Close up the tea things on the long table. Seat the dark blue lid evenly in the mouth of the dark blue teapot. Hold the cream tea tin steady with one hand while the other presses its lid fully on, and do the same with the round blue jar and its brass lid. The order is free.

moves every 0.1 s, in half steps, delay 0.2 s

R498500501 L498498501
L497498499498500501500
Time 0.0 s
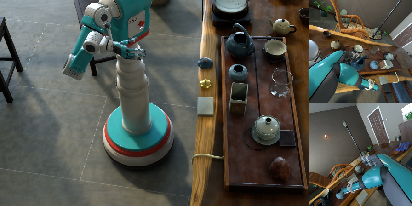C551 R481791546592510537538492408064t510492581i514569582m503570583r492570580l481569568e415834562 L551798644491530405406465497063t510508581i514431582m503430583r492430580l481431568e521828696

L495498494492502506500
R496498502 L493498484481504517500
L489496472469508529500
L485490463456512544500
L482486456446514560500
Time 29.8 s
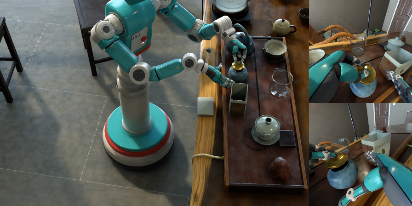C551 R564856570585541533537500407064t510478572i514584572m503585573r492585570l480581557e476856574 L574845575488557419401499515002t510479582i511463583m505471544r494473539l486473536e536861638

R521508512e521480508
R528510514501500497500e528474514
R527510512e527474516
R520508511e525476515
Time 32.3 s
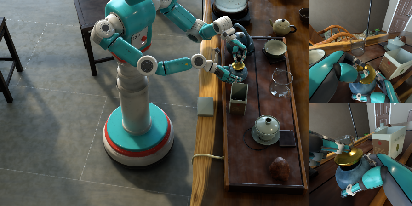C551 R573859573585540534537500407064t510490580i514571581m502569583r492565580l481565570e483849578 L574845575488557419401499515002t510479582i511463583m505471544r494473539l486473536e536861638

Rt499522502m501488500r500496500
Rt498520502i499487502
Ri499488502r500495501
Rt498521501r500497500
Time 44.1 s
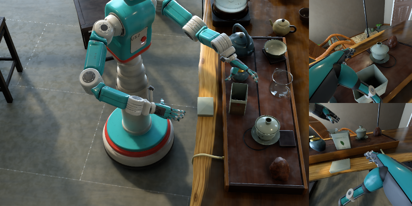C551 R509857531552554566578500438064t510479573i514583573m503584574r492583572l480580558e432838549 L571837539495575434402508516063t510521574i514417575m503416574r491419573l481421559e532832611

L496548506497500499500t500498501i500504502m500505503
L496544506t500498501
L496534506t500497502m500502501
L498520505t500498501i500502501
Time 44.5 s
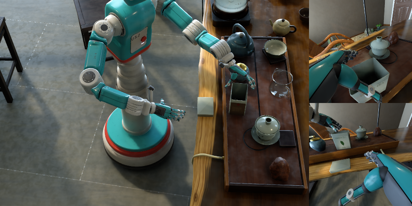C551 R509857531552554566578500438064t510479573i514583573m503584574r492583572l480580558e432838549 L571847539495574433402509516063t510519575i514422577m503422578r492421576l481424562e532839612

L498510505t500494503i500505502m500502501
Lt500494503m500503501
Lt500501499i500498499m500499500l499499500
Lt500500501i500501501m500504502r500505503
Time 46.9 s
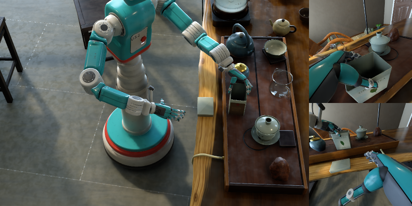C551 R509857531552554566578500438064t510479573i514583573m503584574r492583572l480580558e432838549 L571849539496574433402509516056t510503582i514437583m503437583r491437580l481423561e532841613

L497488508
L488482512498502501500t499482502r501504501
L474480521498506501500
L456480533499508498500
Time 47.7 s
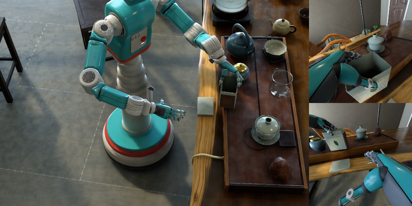C551 R509857531552554566578500438064t510479573i514583573m503584574r492583572l480580558e432838549 L558844548492574433403509522057t510504582i514436583m503437582r492437580l481423561e535850621

L459498578500510500500
L476498583500510500500
L490500588500510500500
L495504586499508498500
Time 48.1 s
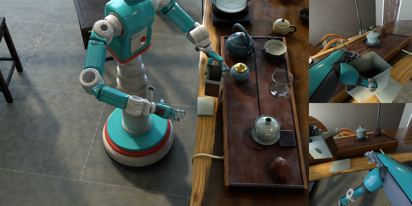C551 R509857531552554566578500438064t510479573i514583573m503584574r492583572l480580558e432838549 L548844566487574434405510530057t509504582i514436583m503437582r492437580l481423561e536857632

L495510577499508498500
L496522559502506499500
L499534540502504499500
R499498503 L499546522500502500500
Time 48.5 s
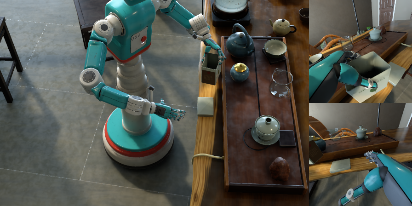C551 R509857531552554566578500438064t510479573i514583573m503584574r492583572l480580558e432838549 L548848580484574435407511535057t509504582i514436583m503437582r492437580l481423561e537862646

L500550509
L500544504t500483502i499511501
L499534503
L498520501
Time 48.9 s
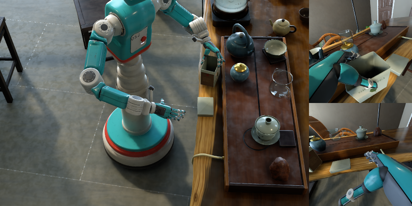C551 R509857531552554566578500438064t510479573i514583573m503584574r492583572l480580558e432838549 L548858582484574435407511535057t509504582i513436583m503437582r492437580l481423561e533866654

L498508501
L499502503
hold
hold
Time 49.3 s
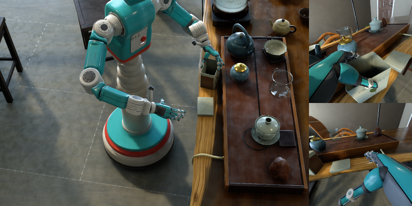C551 R509857531552554566578500438064t510479573i514583573m503584574r492583572l480580558e432838549 L548860582484574435407511535058t510504582i513436583m503437582r492437580l481423561e531867655

Lt499486502i500509501m501507500
Lt499495501i500503501m500503500r500501500
Lt500501500i500499500m500499500r500499500l500499499
Lt500503499i500497500m500497500r500497500l499497497
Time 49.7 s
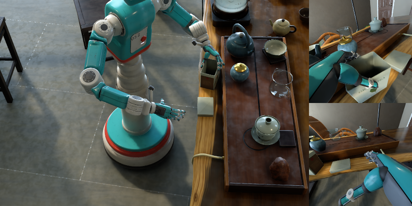C551 R509857531552554566578500438064t510479573i514583573m503584574r492583572l480580558e432838549 L548860582484574435407511535059t511504582i513435583m503436582r492437580l481423561e531867655

Lt500504498i500496499m500495500r500496500l499496496
Lt499509495i500491496m500489497r500489497l499496495
Lt499506497i500493497m500492498r500491497
Lt499503498m500495498r500494498l501500500
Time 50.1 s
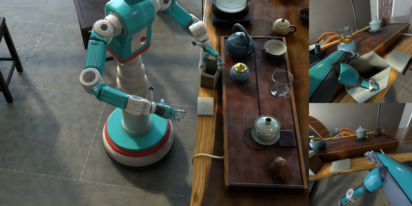C551 R509857531552554566578500438064t510479573i514583573m503584574r492583572l480580558e432838549 L548860582484574435407511535063t511509580i513430581m503430582r491431580l480419557e531867655

Lt501500500l501502503
Ll501504505
Li501501500l501507506
L501496502t499500500l500504504
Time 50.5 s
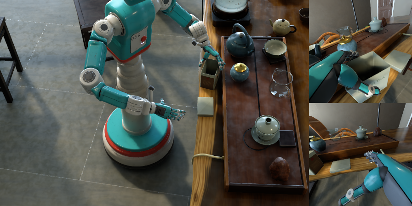C551 R509857531552554566578500438064t510479573i514583573m503584574r492583572l480580558e432838549 L548860582484574435407511535063t511513579i513425579m503425580r491425578l481422560e531867655

L500492500l500504503
L497480499e514488487
L498468495502498499500
L495462476504496500500
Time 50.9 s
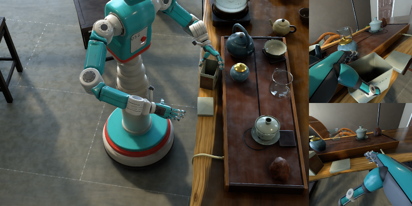C551 R509857531552554566578500438064t510479573i514583573m503584574r492583572l480580558e432838549 L548858582484574435407510535063t510513579i514426579m503425580r491425578l481427564e533866654

L491462451509492500500
L486472425514488498500
L481484405519484498500
L478496398521482497500
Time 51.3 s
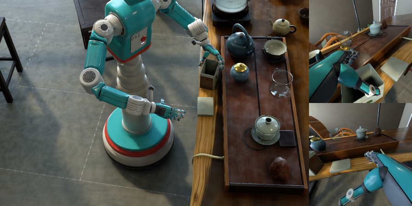C551 R509857531552554566578500438064t510479573i514583573m503584574r492583572l480580558e432838549 L546851569489579440405508529063t510513579i514426579m503425580r491425578l481427564e536861638

L478510403523482496500e478446403
L481532421523480496500e475454426
L489554441521480497500e465472443
L492566464519482498500
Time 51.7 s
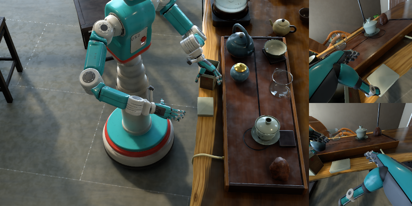C551 R509857531552554566578500438064t510479573i514583573m503584574r492583572l480580558e432838549 L542856550498589454402507516063t510513579i514426579m503425580r491425578l481427564e531852618

L497570484519484498500
L498556496514488498500
L498534501508492498500e490496492
L500514504
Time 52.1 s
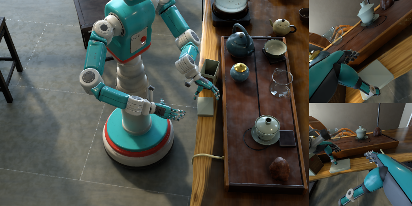C551 R509857531552554566578500438064t510479573i514583573m503584574r492583572l480580558e432838549 L541868546504593464401507508063t510513579i514426579m503425580r491425578l481427564e524851612

hold
L500500504
hold
hold
L500506504
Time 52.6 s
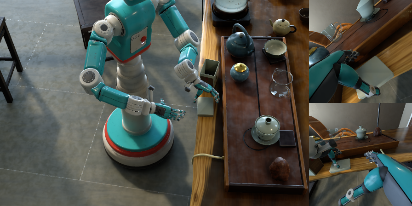C551 R509857531552554566578500438064t510479573i514583573m503584574r492583572l480580558e432838549 L541870546504594465400507506063t510513579i514426579m503425580r491425578l481427564e524851612

L500516504
L500526504
L500532504
L500528504
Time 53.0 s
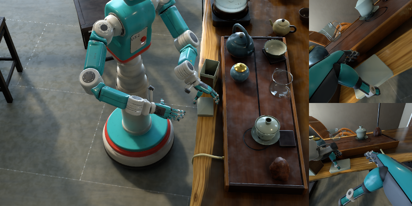C551 R509857531552554566578500438064t510479573i514583573m503584574r492583572l480580558e432838549 L541874546504594465400507506063t510513579i514426579m503425580r491425578l481427564e523852612

L500516504
L500506504
hold
hold
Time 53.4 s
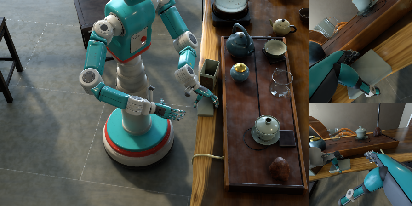C551 R509857531552554566578500438064t510479573i514583573m503584574r492583572l480580558e432838549 L541878546504594465400507506063t510513579i514426579m503425580r491425578l481427564e523854613

Lt500497502i500503502m500505502r500505503l500504503
hold
Lt500495502i500504502m500505502r500506502l500504503
Lt500494502i500505502m500504501r500506500l500503502
Lm500504501r500505500l500503502
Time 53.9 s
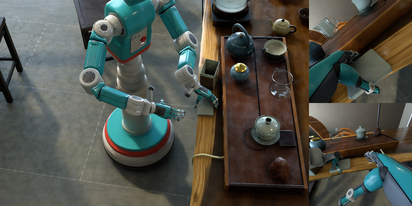C551 R509857531552554566578500438064t510479573i514583573m503584574r492583572l480580558e432838549 L541878546504594465400507506063t510510580i514429581m503430582r491430580l481431567e523854613

Lm500506500r500505500
Lt500501500i500507500m500505500r500502500l500502501
Lt500503499m500501500r501500500l500504502
Li500504500m500499500r500499500
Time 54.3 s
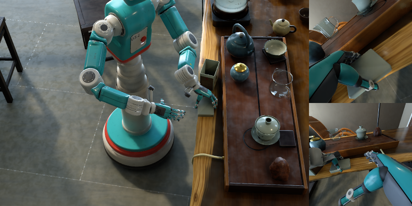C551 R509857531552554566578500438064t510479573i514583573m503584574r492583572l480580558e432838549 L541878546504594465400507506063t510509581i514435583m503435582r491435580l482434569e523854613

Lt500488503i499500501m500502501r500501500l500505502
Lt500481503i499501501m500504500l500503501
Lt500481503i500503501l500499500
Lt499486502i500506501r500502500l501503501
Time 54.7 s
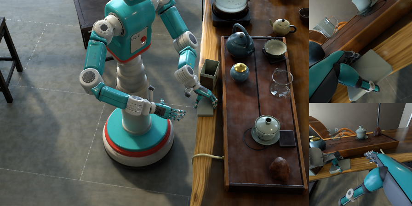C551 R509857531552554566578500438064t510479573i514583573m503584574r492583572l480580558e432838549 L541878546504594465400507506061t511506582i513434583m503435583r492435580l481436570e523854613

Lt497488501i500508501m500505500
Ll501500500
Lr500503501l500504502
Lt497487502i501506501l500501500
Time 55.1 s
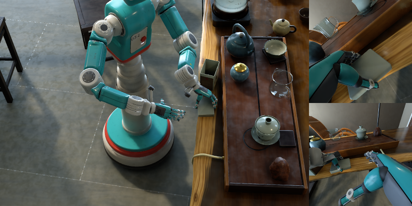C551 R509857531552554566578500438064t510479573i514583573m503584574r492583572l480580558e432838549 L542878546504594465400507506061t511506582i513435583m502435583r492436580l482436570e523854613

hold
Li501505501r500501500l500502501
L500492504501500502500
L500484504501502502500
L499466507500506500500
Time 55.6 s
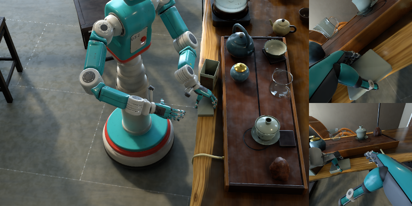C551 R509857531552554566578500438064t510479573i514583573m503584574r492583572l480580558e432838549 L541878546504594465400507506061t510506582i514435583m502436583r492436580l482436570e523854613

R501498506t500502502i500495504m500495504r500496503l501496504 L501448513500508500500
R508500514498498501500t500505504 L503426521500512500500
R519504522498494501500i500494504m500494503r500496503l501496504 L505412531500516500500
R535510539500488500500i500495502m500496502r500496503l500497503 L507412543498518501500e545470521
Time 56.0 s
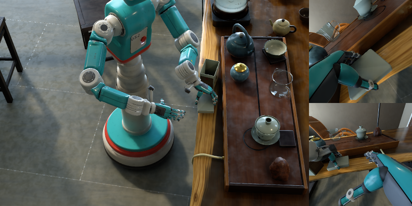C551 R509857531552554566578500438064t510480574i514581575m503582576r492582573l481579560e432838549 L542869547502594466401506511061t510506582i514435583m502436583r491436580l481436570e526851614

R550514556500482500500 L508422556500518500500t499486502l500501500e553468533
R565518569500478500500t500502501i500499501 L512444574500518500500e550486547
R572520577500476500500t500502501i500500501r500499501 L513466586500518500500e543504562
R574520581498476501500t500507503i500495502m500497501 L514484593500518500500
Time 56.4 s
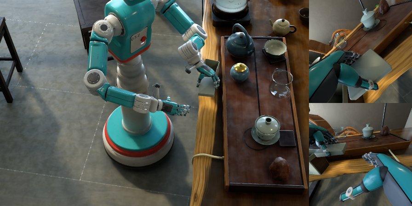C551 R520860542543554572586500448064t510484578i514575578m503577579r492577577l481575563e441841549 L544851559497594465403506525061t510506582i514435583m502436583r491436580l481436570e536847621

R571520580498476501500t500501500i500499500m500499500 L514498593500516500500l500502501
R566520573500478500500i500501499 L510508575500512500500
R559518566500480500500 L506514552500508500500
R543512551500484500500 L502514528500506500500
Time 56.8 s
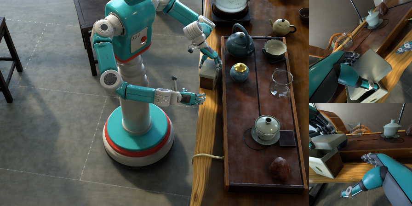C551 R535865558530555578593500464064t510488579i514574579m503575579r492577577l481575563e457844553 L547850577494594466407507536061t510506582i514435583m502436583r491436580l481436570e543850637

R527508534500490500500 L501512511t499487502m501504500l500501500
R512502517 L497508503
hold
hold
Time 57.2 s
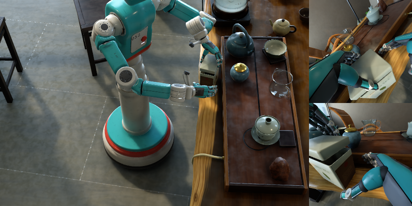C551 R543867566523555580596500472064t510486578i514575578m503575579r492577577l481575563e466845557 L547853581493594466408507538061t510506582i514435583m503436583r491436580l482436570e543852642

R495498502
hold
L498498501
hold
hold
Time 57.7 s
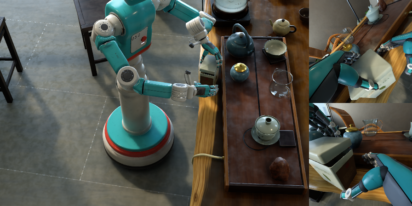C551 R543867566523555580596500472064t510486578i514575578m503575579r492577577l481575563e466845557 L547853581493594466408507538061t510506582i514435583m503436583r492436580l482436570e543852642

L497498499
R494498501e504492498 L498498496
R491498500 L498498496
R494496501
hold
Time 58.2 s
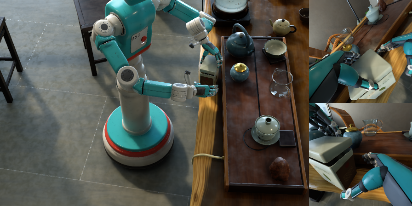C551 R542867565523555580596500472064t510486578i514575578m503575579r492577577l481575563e465844556 L547853580493594466408507538061t510506582i514435583m503436583r492436580l482436570e543852641

hold
hold
L498500501502498499500
L496504502
L496506502504498498500
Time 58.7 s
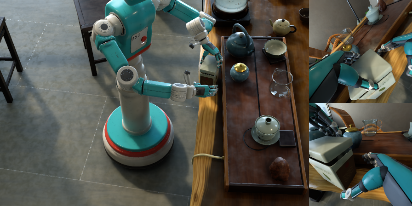C551 R542867565523555580596500472064t510486578i514575578m503575579r492577577l481575563e465844556 L547853580493594467408507538061t510506582i514435583m503436583r492436580l482436570e543852641

L496508502505498498500
L496510502
L496512502
L498510501
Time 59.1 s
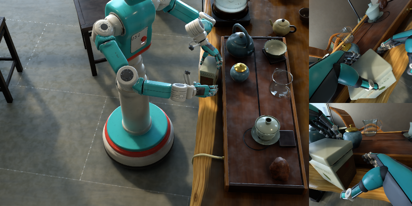C551 R542867565523555580596500472064t510486578i514575578m503575579r492577577l481575563e465844556 L547855580494595469407506537061t510506582i514435583m503436583r492436580l482436570e543853641

L498510501
L499508503
L499504503
L498502501
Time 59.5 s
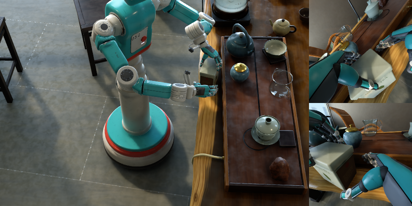C551 R542867565523555580596500472064t510486578i514575578m503575579r492577577l481575563e465844556 L547858580494595469407507537061t510506582i514435583m503436583r492436580l482436570e542854642

hold
hold
L498498501i499506501m499504500r501501500
hold
